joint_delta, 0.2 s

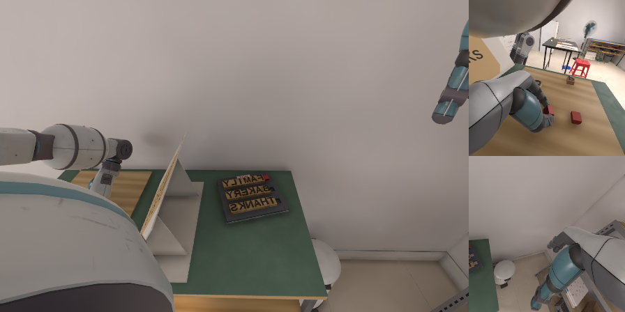R joints 118 20 -63 111 69 -113 81, 597 76 1374, 0 0 -100, 100 0 0, 119, tips 21 -14 152, 30 130 154, 6 130 155. L joints -52 76 37 75 100 -107 -122, 86 815 850, -61 16 -78, 27 96 -1, 7, tips 21 -38 153, 24 -78 154, 9 -53 90. Torso joints 509. Base. Camera 153 65 1494, 53 60 -60, 75 -66 0

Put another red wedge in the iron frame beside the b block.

Rt500500500m500500500 L500500501500500500500493t501491498i501509498m500500496 B500500500
